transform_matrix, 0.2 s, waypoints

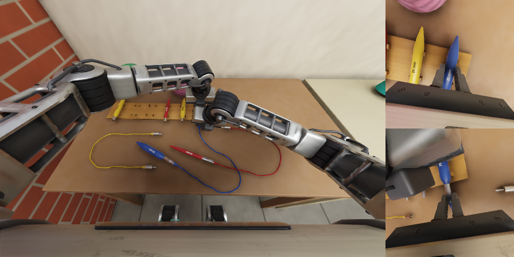R 443 -30 29, 41 25 -88, -2 -96 -28, 11. L 537 -30 28, 27 -1 -96, -3 -100 0, 23. Base. Head 0 54. Camera 113 0 451, 59 0 -81, 0 -100 0
right matrix: 0.914 -0.017 0.405 0.443 -0.128 -0.960 0.249 -0.030 0.385 -0.279 -0.880 0.029; gripper: 0.011
left matrix: 0.961 -0.026 0.274 0.537 -0.024 -1.000 -0.010 -0.030 0.274 0.003 -0.962 0.028; gripper: 0.023
base: 0.000 0.000 0.000
head: 0.000 0.944

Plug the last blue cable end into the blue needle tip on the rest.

right matrix: 0.910 -0.022 0.415 0.446 -0.136 -0.960 0.245 -0.032 0.393 -0.280 -0.876 0.029; gripper: 0.000
left matrix: 0.964 -0.026 0.266 0.535 -0.024 -1.000 -0.010 -0.032 0.266 0.003 -0.964 0.027; gripper: 0.000
